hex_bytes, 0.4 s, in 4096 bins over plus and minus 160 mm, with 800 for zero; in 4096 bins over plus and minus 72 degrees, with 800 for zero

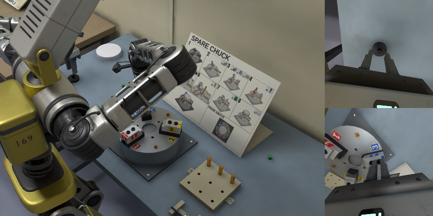R -76 886 1019, -1 100 0, -23 0 97, 10. L -402 974 1313, 0 100 0, 70 0 -72, 34. Base. Camera 1032, 0 68 74, 100 1 0

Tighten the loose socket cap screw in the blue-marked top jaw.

7F58388038048032FFC4E800800800800800800B127FC801800
